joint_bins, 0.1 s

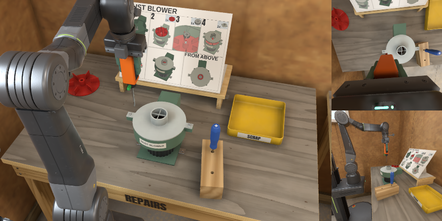R joints -9 7 82 -1 86 9, 449 -8 347, 9 0 -100, 0 -100 0, 42. Torso joints 437. Base. Camera -324 -365 997, 68 22 -70, 28 -96 -3

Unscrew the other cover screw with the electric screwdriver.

126 129 132 128 123 130 73 128 128 128 128
